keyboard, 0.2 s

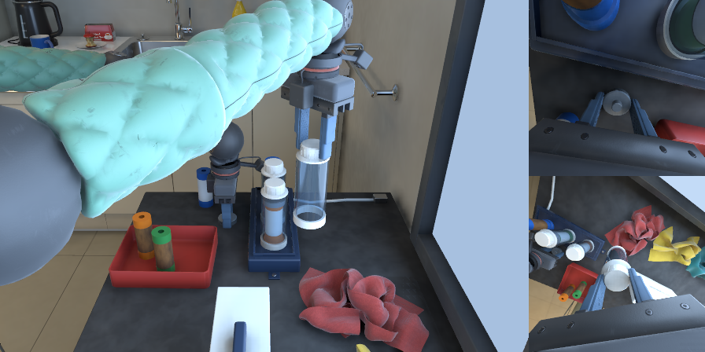R 81 312 669, 0 100 0, 67 0 -74, 41. L -89 623 922, 0 100 0, 0 0 -100, 46. Camera 1416, 0 48 88, 100 0 0

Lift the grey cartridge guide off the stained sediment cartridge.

R> x10 L> z10
